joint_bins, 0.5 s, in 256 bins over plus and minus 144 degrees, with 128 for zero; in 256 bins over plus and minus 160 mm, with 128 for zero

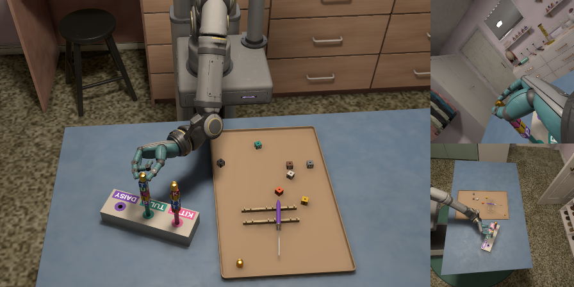R joints -2 38 -8 102 57 -60 60, 627 -184 1020, 97 -24 -3, -24 -97 1, 5, tips 12 27 104, 13 53 105, 6 37 55. Torso joints 515. Base. Camera 1356 -87 1852, -70 6 -71, 8 100 0

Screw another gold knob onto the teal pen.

148 132 128 121 57 124 171 31 128 126 128 128 130 128 128 128 130 128 128 128 128
